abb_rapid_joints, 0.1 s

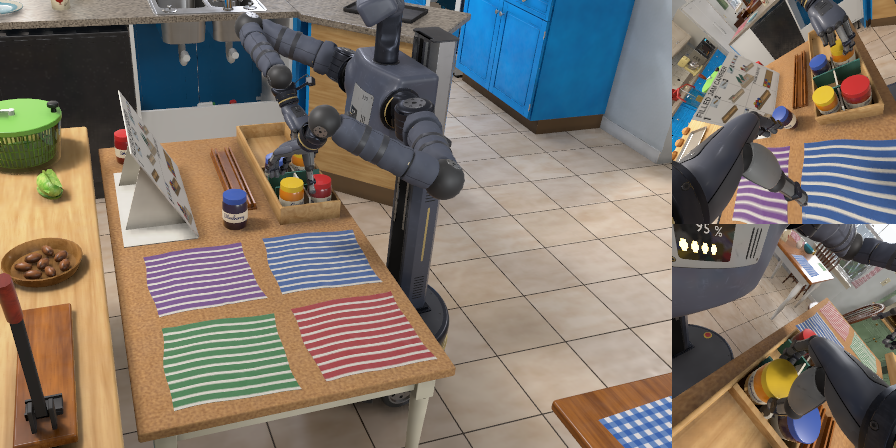R joints 110 39 -104 134 112 -43 -19, 293 -14 119, 0 0 -100, -26 97 0, 58, tips 14 10 124, 24 83 125, 6 84 125, -10 43 56, -22 42 51. L joints 81 75 -57 104 117 -85 -37, 450 320 213, 0 0 -100, -35 94 0, 96, tips 15 12 123, 21 -106 124, 4 -106 125, -13 -107 122, -28 -104 102. Torso joints 583. Base. Camera 1034 1752 1035, -37 -77 -52, -91 41 5
T_ROB_R: MoveAbsJ [110.0,38.9,-103.7,133.7,112.3,-43.0,-18.9], vmax, fine, tool0;
T_ROB_R: g_MoveTo 58.3;
T_ROB_R: Set_thumb [14.0,10.3,124.4];
T_ROB_R: Set_index [23.5,83.4,125.4];
T_ROB_R: Set_middle [6.2,83.8,125.4];
T_ROB_R: Set_ring [-9.8,43.1,56.2];
T_ROB_R: Set_little [-21.9,41.6,51.1];
T_ROB_L: MoveAbsJ [81.4,75.3,-57.0,103.6,117.2,-85.3,-37.0], vmax, fine, tool0;
T_ROB_L: g_MoveTo 96.0;
T_ROB_L: Set_thumb [15.1,12.0,123.1];
T_ROB_L: Set_index [21.1,-105.7,124.2];
T_ROB_L: Set_middle [4.0,-106.2,125.3];
T_ROB_L: Set_ring [-12.5,-106.9,121.6];
T_ROB_L: Set_little [-28.2,-104.4,102.2];
Set_torso [582.6];
Set_base [0.0,0.0,0.0];

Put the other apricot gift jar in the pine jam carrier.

T_ROB_R: MoveAbsJ [108.8,38.7,-105.0,134.1,109.8,-41.8,-18.4], vmax, fine, tool0;
T_ROB_R: g_MoveTo 43.5;
T_ROB_R: Set_thumb [16.4,34.4,121.3];
T_ROB_R: Set_index [23.0,70.8,124.4];
T_ROB_R: Set_middle [6.2,71.9,123.3];
T_ROB_R: Set_ring [-9.9,42.9,56.0];
T_ROB_R: Set_little [-21.5,41.6,51.0];
T_ROB_L: MoveAbsJ [81.4,75.3,-57.1,103.6,117.2,-85.3,-37.0], vmax, fine, tool0;
T_ROB_L: Set_thumb [15.0,12.0,123.1];
